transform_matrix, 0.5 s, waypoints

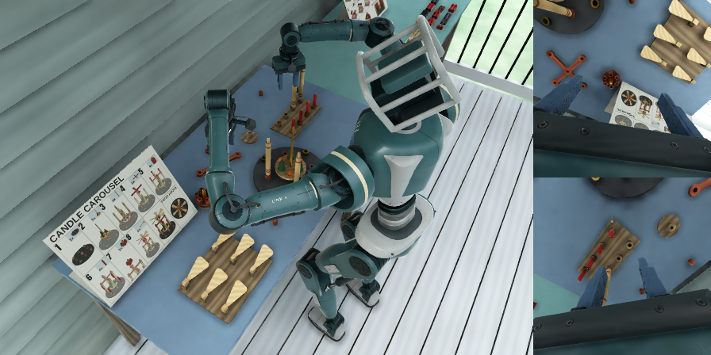R 528 -70 248, 0 0 -100, 43 90 0, 46. L 369 359 313, 0 0 -100, -50 87 0, 110. Base. Camera -324 835 1249, 46 -43 -78, -68 -73 0
right matrix: -0.903 0.429 0.000 0.528 0.429 0.903 0.004 -0.070 0.002 0.004 -1.000 0.248; gripper: 0.046
left matrix: -0.866 -0.501 -0.001 0.369 -0.501 0.866 0.004 0.359 -0.001 0.004 -1.000 0.313; gripper: 0.110
base: 0.000 0.000 0.000

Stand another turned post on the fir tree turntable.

right matrix: -0.903 0.430 0.003 0.592 0.430 0.903 0.002 -0.176 -0.002 0.003 -1.000 0.241
left matrix: -0.866 -0.501 -0.002 0.369 -0.501 0.866 0.005 0.359 -0.001 0.005 -1.000 0.313
